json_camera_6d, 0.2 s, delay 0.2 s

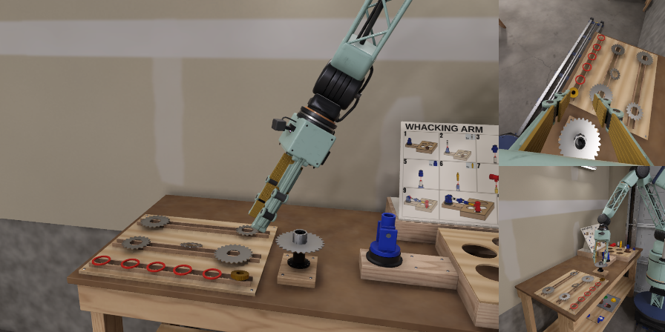R 27 112 933, -49 85 19, -9 -27 96, 61. Base. Camera 519, 1 -96 -27
{"arm": {"position": [0.027, 0.112, 0.933], "rotation": [-0.868, -0.451, -0.210, -0.093, -0.267, 0.959], "gripper": 0.061}, "base": [0.000, 0.000, 0.000]}

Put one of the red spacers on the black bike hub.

{"arm": {"position": [-0.067, 0.140, 0.920], "rotation": [-0.854, -0.459, -0.244, -0.127, -0.271, 0.954], "gripper": 0.061}, "base": [0.000, 0.000, 0.000]}
